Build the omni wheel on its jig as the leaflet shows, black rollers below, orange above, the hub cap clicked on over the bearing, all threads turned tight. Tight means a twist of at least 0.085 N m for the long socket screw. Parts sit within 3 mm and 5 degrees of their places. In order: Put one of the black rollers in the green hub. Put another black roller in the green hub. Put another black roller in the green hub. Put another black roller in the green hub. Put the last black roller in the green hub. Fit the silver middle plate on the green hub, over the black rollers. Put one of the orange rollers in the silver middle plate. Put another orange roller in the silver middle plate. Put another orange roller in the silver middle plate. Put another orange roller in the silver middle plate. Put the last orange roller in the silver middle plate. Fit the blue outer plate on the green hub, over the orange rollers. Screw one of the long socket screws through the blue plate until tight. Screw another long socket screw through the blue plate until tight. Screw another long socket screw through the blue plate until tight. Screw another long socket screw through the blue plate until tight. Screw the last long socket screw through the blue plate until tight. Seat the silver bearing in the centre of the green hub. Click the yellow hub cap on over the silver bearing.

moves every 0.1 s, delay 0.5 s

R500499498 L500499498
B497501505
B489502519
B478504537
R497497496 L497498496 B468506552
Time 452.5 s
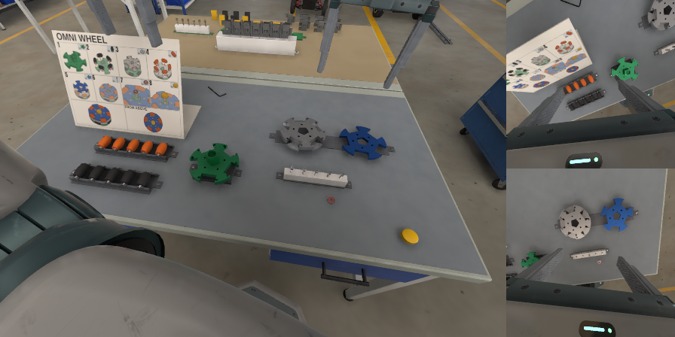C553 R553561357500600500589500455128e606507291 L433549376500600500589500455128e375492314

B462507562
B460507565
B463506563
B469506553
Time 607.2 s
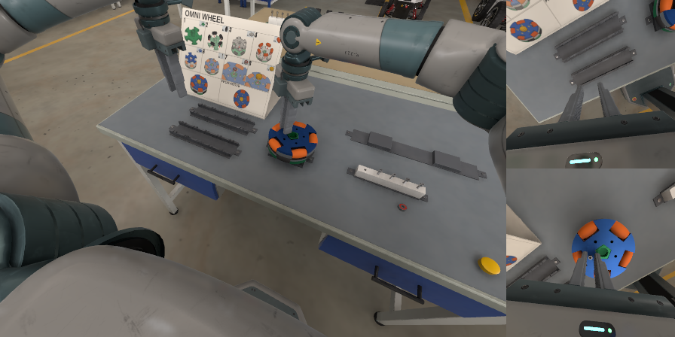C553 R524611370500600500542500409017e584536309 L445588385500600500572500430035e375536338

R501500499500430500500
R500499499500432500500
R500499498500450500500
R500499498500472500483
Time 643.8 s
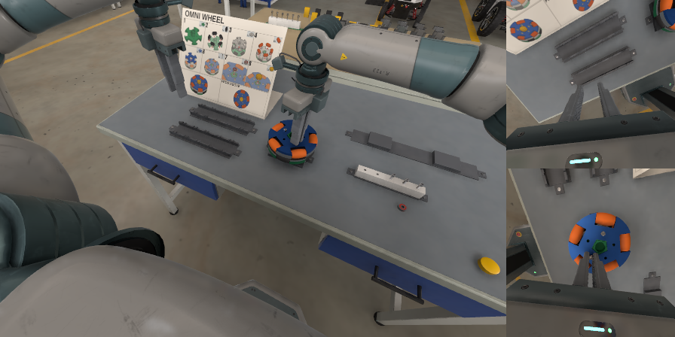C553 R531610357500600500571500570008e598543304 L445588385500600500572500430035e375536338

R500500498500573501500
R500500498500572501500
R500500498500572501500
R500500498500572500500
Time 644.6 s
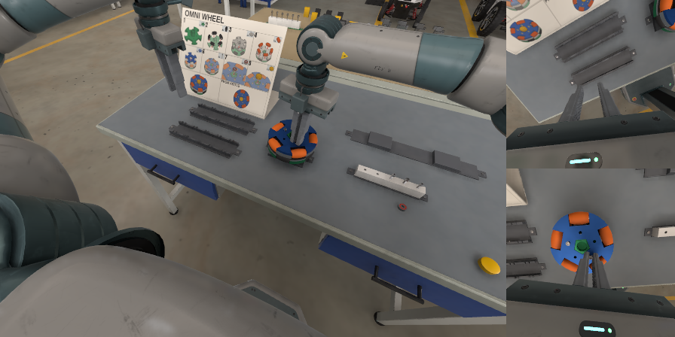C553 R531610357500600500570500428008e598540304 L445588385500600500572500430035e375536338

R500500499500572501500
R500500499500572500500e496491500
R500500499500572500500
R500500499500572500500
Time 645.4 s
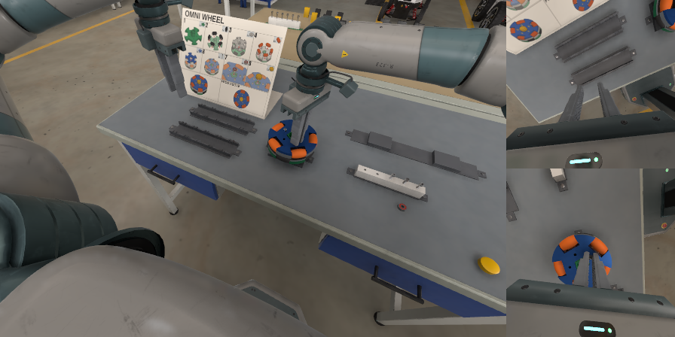C553 R531610357500600500420500440008e598535304 L445588385500600500572500430035e375536338

R501499499500572500500
R501499499500572500500
R501499499500572500500e493486500
R501499499501572500500
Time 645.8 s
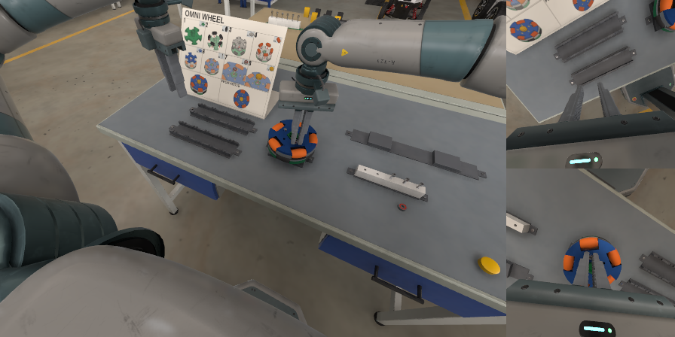C553 R531610356500600500402500522008e597531304 L445588385500600500572500430035e375536338

R501499499501572500500
R501499499500556500500
R501499499500532500510
R501499499500496500509
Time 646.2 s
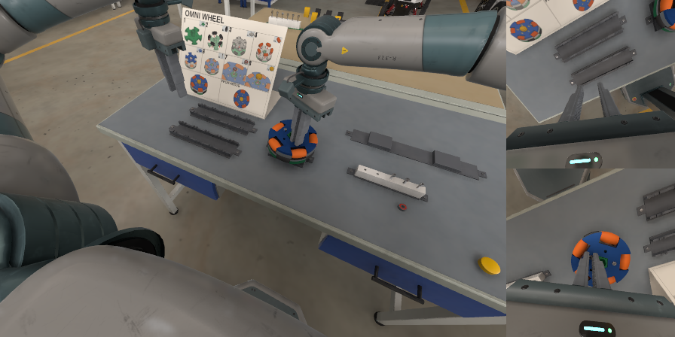C553 R531610356500600500452500588008e596528303 L445588385500600500572500430035e375536338

R501499498500463500500
R500499498500440500500
R500499499500431499500
R500499499500429499500
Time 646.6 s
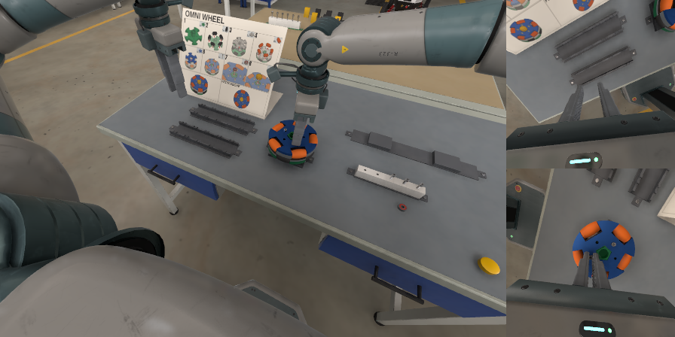C553 R531611357500600500526500597008e594523302 L445588385500600500572500430035e376536338

R500500499500430499500
R500499499500430500500
R501499499500430500500
R501499498500430500500
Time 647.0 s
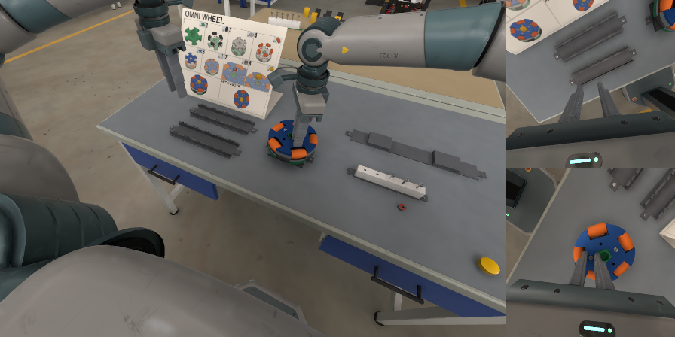C553 R531610356500600500485500599017e595525303 L445588385500600500572500430035e375536338

R501499498500430500500
R500500498500430500500
R500500499500429500500
R500499499500429500500
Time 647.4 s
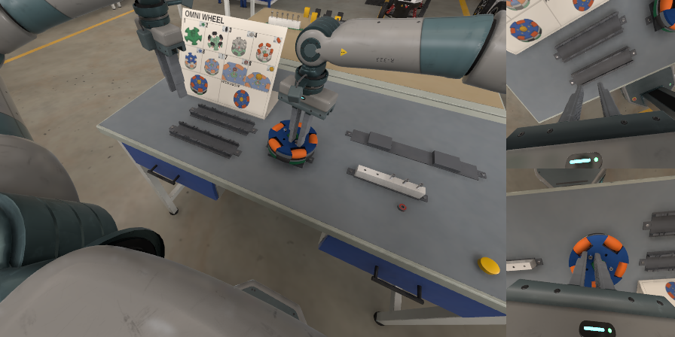C553 R531611357500600500417500556017e596529303 L445588385500600500572500430035e375536338

R500499499500430500500
R501499499500430500500
R501499499500430500500
R501499499500430500500
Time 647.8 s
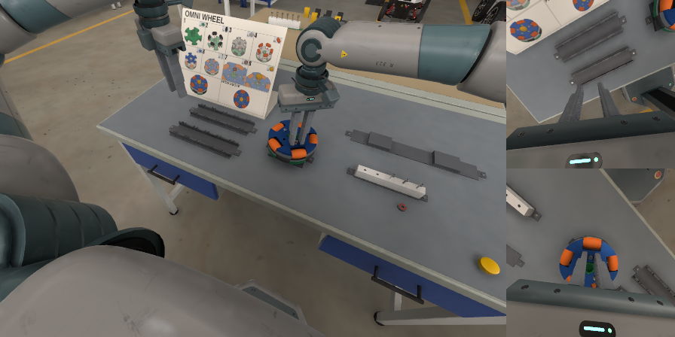C553 R531611356500600500403500476017e597533304 L445588385500600500572500430035e375536338

R500499498500430500500e499505501
R500499498500430500500
R500499498500430500500
R500499499500430500500
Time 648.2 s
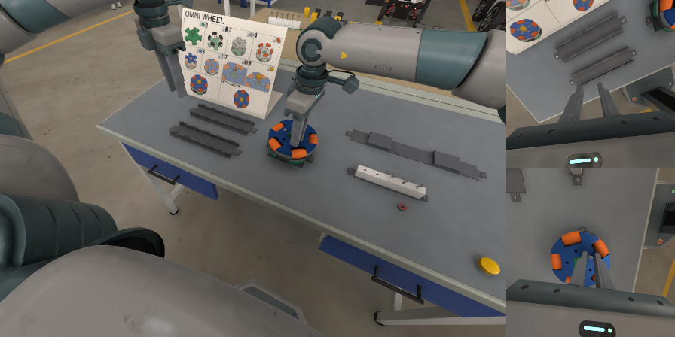C553 R531611357500600500452500412017e598536304 L445588385500600500572500430035e375536338

R501500499500430499500
R500499499500429499500
R500499498500429499500
R500499498500430500500
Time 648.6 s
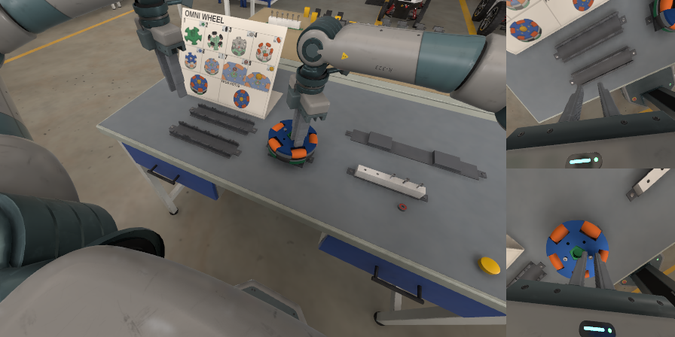C553 R531610356500600500532500405017e598538304 L445588385500600500572500430035e375536338

R501500499500430500500
R501499499500430500500
R500499499500430500500
R500499499500446500500
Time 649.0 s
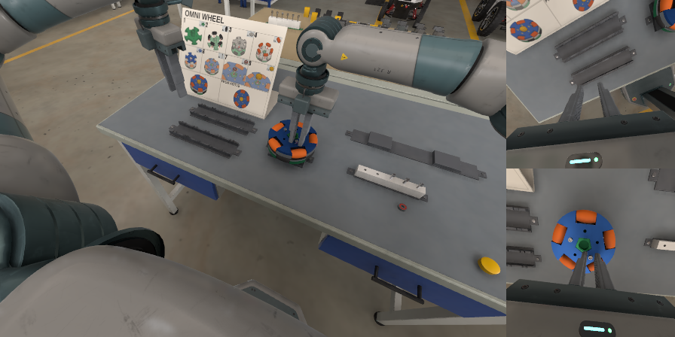C553 R531610357500600500592500460017e598540304 L445588385500600500572500430035e375536338

R500499498500468500483
hold
hold
hold
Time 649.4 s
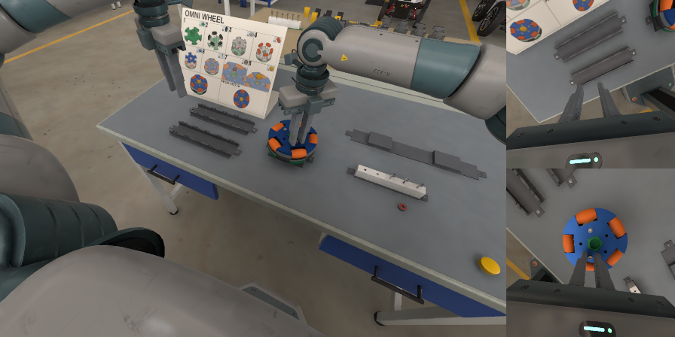C553 R531611357500600500591500541017e598542304 L445588385500600500572500430035e375536338

hold
hold
R501499499500524500500
R501499499500548500500
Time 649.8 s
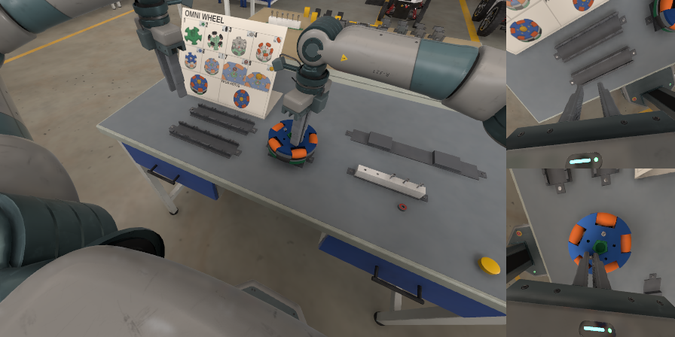C553 R531610357500600500569500572009e599543304 L445588385500600500572500430035e375536338

R501499499500566500500e497494501
R500499498500571500500
R500499498500572500500
R500499498500572500500
R500499498500572500500
R500499498500572500500
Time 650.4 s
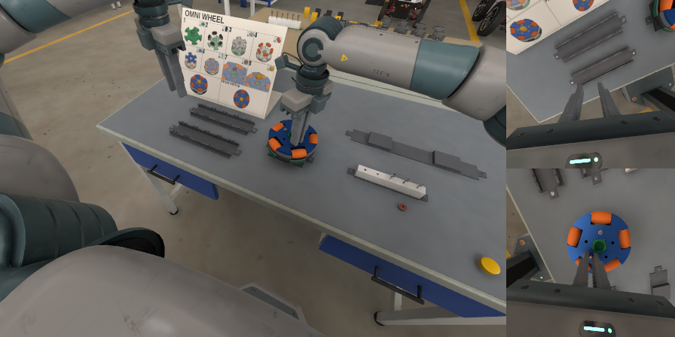C553 R531611357500600500584500555009e599543304 L445588385500600500572500430035e375536338

R500499498500572500500
R500499498500572500500
R500499498500572500500
R500499499500573500500
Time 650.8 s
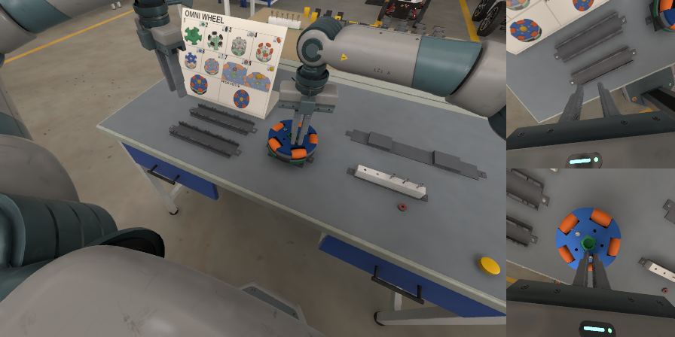C553 R531611357500600500597500474009e598541304 L445588385500600500572500430035e375536338

R500499499500573501500e498493500
R500499499501572501500
R500499499501572500500
R500499499501572500500
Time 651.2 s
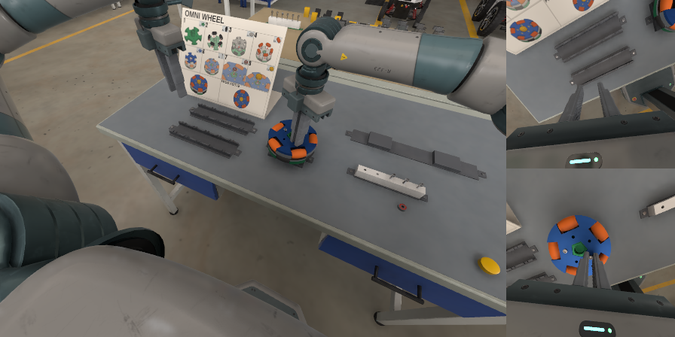C553 R531611357500600500544500410009e598539304 L445588385500600500572500430035e375536338

R500499499500572500500
R500499499501572500500
R500499499501572500500
R500499499501572500500e497489499
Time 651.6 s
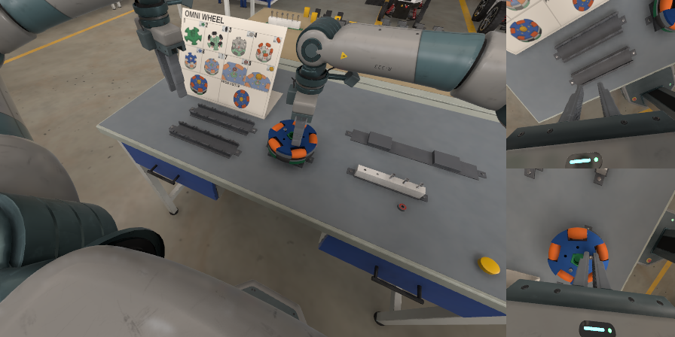C553 R531611357500600500461500408009e598537304 L445588385500600500572500430035e375536338

R500499499500572501500
R500499499500572501500
R500499499500573500500
R501498499501573500500
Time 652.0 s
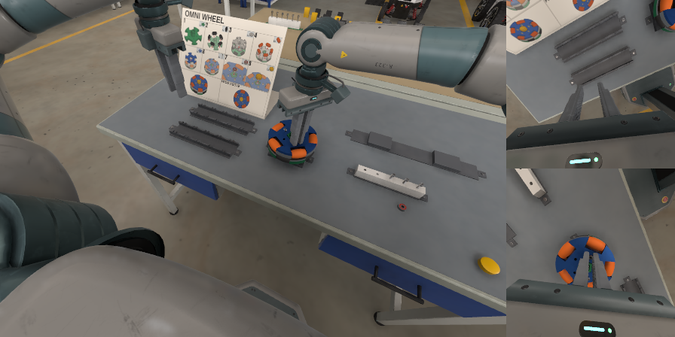C553 R531611357500600500405500469009e597534304 L445588385500600500572500430035e375536338

R501498499501572500500
R501498499501572500500
R501498499500571500500
R501498499500556500500
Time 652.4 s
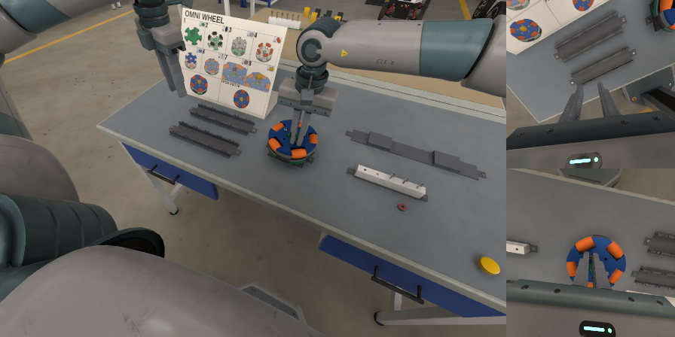C553 R531611357500600500414500551009e596530303 L445588385500600500572500430035e375536338

R501498499500532500510
R501498499500496500508
R500498498500463500500
R500499498500440500500
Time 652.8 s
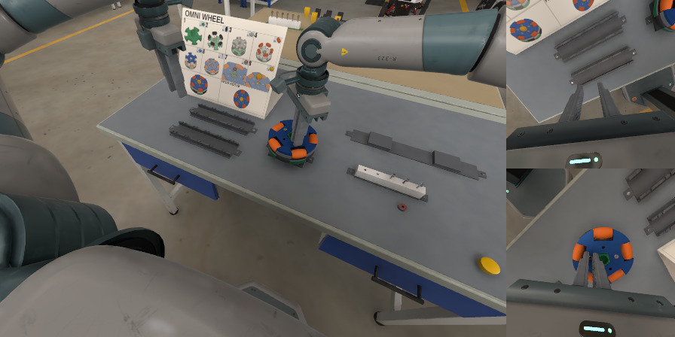C553 R531611356500600500482500598009e596527303 L445588385500600500572500430035e375536338

R500500498500431500500
R501500499500429500500
R500500499500430500500e501511502
R500499499501430500500
